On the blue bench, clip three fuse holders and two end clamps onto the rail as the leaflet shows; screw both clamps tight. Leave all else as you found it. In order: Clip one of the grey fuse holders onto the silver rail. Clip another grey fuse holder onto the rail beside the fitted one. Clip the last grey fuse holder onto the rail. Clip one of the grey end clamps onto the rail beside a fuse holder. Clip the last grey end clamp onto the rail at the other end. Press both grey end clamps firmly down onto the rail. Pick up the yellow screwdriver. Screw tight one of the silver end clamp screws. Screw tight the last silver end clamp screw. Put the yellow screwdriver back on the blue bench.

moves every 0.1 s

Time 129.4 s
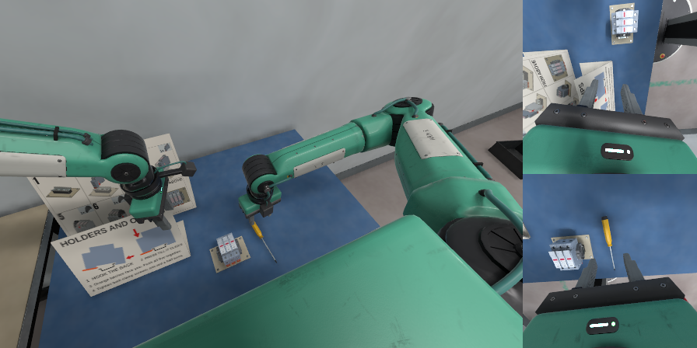C550 R499648329500600500586500551050e585576355 L441618313500600500516500401044e372516272

R500497499
hold
hold
R500500499
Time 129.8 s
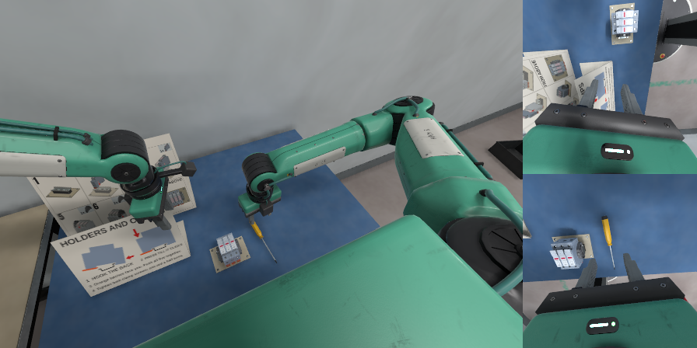C550 R499647329500600500586500551050e585575355 L441618313500600500516500401044e372516272

hold
R500500499
hold
hold
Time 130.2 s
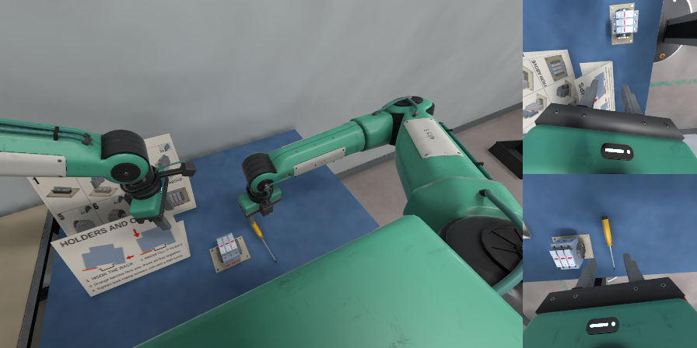C550 R499647329500600500586500551050e585576355 L441618313500600500516500401044e372516272

done
